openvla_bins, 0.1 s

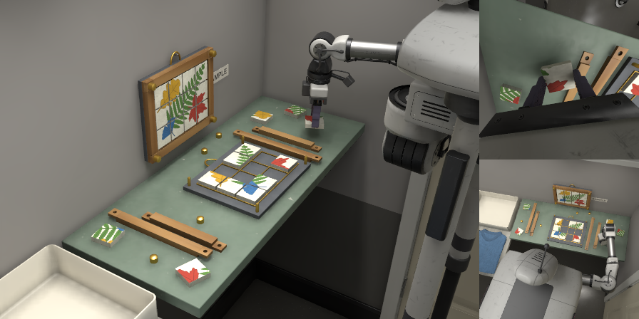R 221 -121 1643, -2 85 52, -7 52 -85, 53. Base. Camera 827, 2 -85 -53

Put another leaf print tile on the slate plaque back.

119 132 122 129 96 108 99 128 128 128
